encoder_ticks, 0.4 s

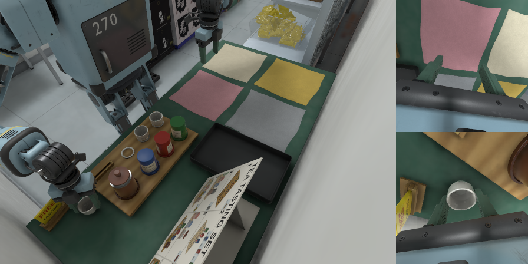R joints -7 50 0 113 38 -85 59, 316 -464 33, 17 -13 -98, 65 76 1, 52. L joints 72 55 -76 133 75 -95 76, 304 218 186, 1 1 -100, 1 100 1, 74. Torso joints 520. Base. Camera 777 -453 729, -40 48 -78, 80 60 -4
1970,2621,2049,3335,2484,1085,2715,52,2869,2673,1179,3563,2899,970,2909,74,520,0,0,2048

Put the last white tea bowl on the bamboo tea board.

1967,2633,2068,3364,2502,1058,2725,48,2869,2673,1179,3564,2899,970,2909,74,520,0,0,2048
